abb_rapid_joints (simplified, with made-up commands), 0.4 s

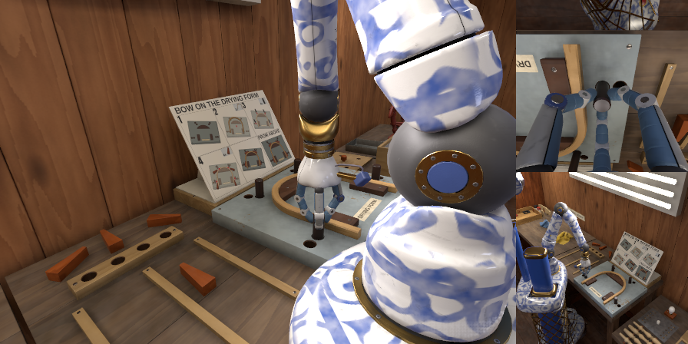R joints 45 22 -42 143 34 24 -127, 82 -279 86, -2 0 -100, 98 18 -2, 17, tips 0 -17 145, 15 9 145, -14 8 145. Torso joints 575. Base. Camera 283 223 414, -13 -92 -37, -98 17 -6
MoveAbsJ [45.1,22.0,-42.4,142.7,33.8,24.4,-127.0], v10, fine, tool0;
g_MoveTo 17.5;
Set_thumb [0.0,-16.9,145.1];
Set_index [15.2,8.5,144.7];
Set_middle [-13.7,8.0,144.9];
Set_torso [574.8];
Set_base [0.0,0.0,0.0];

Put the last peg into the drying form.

MoveAbsJ [49.1,24.0,-38.3,142.8,37.4,22.1,-130.5], v50, fine, tool0;
g_MoveTo 23.1;
Set_thumb [0.0,13.1,125.1];
Set_index [-19.8,-11.4,114.6];
Set_middle [21.3,-11.9,113.8];
